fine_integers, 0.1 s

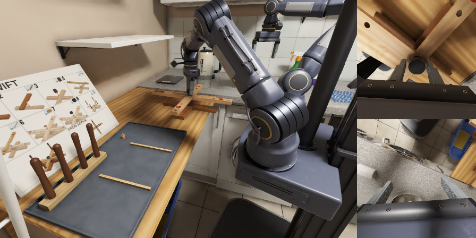R 240 -378 256, 0 0 -100, 72 70 0, 110. L 503 -65 99, 0 0 -100, 74 -67 0, 46. Base. Camera 30 700 401, 52 -72 -46, -81 -58 -1
24029,-37800,25618,12219,28922,-47,11000,50303,-6489,9930,28706,12712,-8,4589,0,0,0

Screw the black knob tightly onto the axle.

24033,-37786,25620,12216,28916,-55,11000,50342,-6518,9872,25086,18896,-16,4588,3,-9,-4
